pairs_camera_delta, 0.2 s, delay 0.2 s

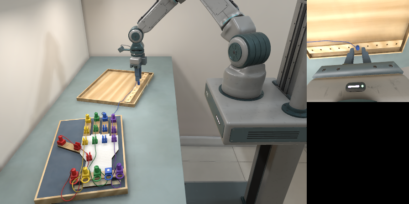R -78 -127 1271, 1 87 50, 23 -49 84, 23. Base. Camera 569, -1 -87 -49

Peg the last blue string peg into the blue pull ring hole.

position x=-2 y=+21 z=+10 | base forward=+0 left=+0 turn_left=+0.0
